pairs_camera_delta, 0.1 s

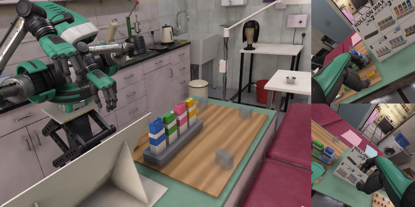R -241 -69 670, 9 91 40, 79 18 -59, 38, tips 15 20 125, 24 73 125, 6 73 126, -10 41 66, -21 39 59. L -189 11 845, 9 92 39, -80 -16 58, 39, tips 16 -20 124, 24 -73 125, 6 -74 125, -10 -41 66, -22 -39 60. Base. Camera 546, -9 -91 -40

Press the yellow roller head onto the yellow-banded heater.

R: position x=+0 y=+0 z=+0 grip=-1 thumb thumb_x=+0 thumb_y=+0 thumb_z=+0 middle middle_x=+0 middle_y=+0 middle_z=+0 ring ring_x=+0 ring_y=+0 ring_z=+0 little little_x=+0 little_y=-1 little_z=+1 | L: position x=+21 y=+27 z=+14 rotation rx=+0.1 ry=-0.1 rz=+0.0 grip=+5 thumb thumb_x=+0 thumb_y=+2 thumb_z=+0 index index_x=+0 index_y=-3 index_z=+0 middle middle_x=+0 middle_y=-2 middle_z=+0 ring ring_x=+0 ring_y=+0 ring_z=+0 little little_x=+0 little_y=+0 little_z=+0 | base forward=+0 left=+0 turn_left=+0.0
